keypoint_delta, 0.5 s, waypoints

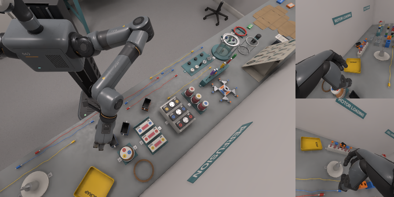R -644 715 5, 14 99 2, 24 -2 -97, 14, tips 17 25 108, 26 66 109, 6 44 75, -13 40 67. L -184 657 89, -36 93 -2, -6 0 100, 35, tips 17 -20 124, 26 -72 125, 6 -72 125, -13 -40 67. Base. Camera 1780, 5 92 40, 100 -6 0

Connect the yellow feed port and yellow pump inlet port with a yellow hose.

R549560506484501490486501507t501508497i499491496m500500499r500500499 L503505506500499484498499517t501492498i500504499m500505499r500499499 B500500500
